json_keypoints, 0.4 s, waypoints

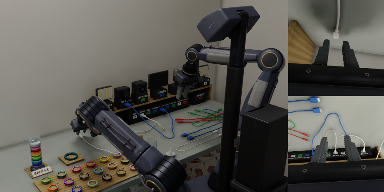R 406 -200 1049, 31 0 -95, 0 100 0, 32. L 751 145 840, 65 -16 -74, 12 99 -11, 25. Base. Camera -691 889 1593, 74 -58 -34, -62 -79 0
{"right": {"points": [368.6, -200.4, 1163.2, 406.1, -226.3, 1049.2, 406.0, -174.6, 1049.2]}, "left": {"points": [673.4, 163.9, 929.6, 754.0, 166.7, 837.9, 748.7, 122.5, 842.8]}, "base": [0.0, 0.0, 0.000]}

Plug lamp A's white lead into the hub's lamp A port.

{"right": {"points": [368.7, -200.7, 1163.1, 406.2, -226.5, 1049.0, 406.1, -174.8, 1049.0]}, "left": {"points": [680.1, 147.7, 904.8, 760.7, 148.2, 815.3, 758.3, 128.4, 815.2]}, "base": [0.2, 0.0, 0.000]}
